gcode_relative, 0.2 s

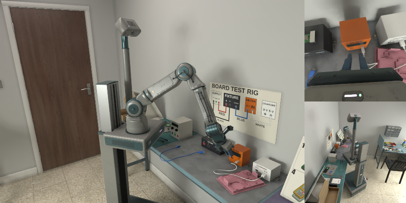R 627 63 80, 37 44 -82, 76 -65 0, 21. Base. Camera 648 -1090 701, -39 89 -26, 92 39 -4

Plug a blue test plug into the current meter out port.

G91 G1 X-39.7 Y18.3 Z-1.0 A-0.8 B0.8 C-6.6 S21.3
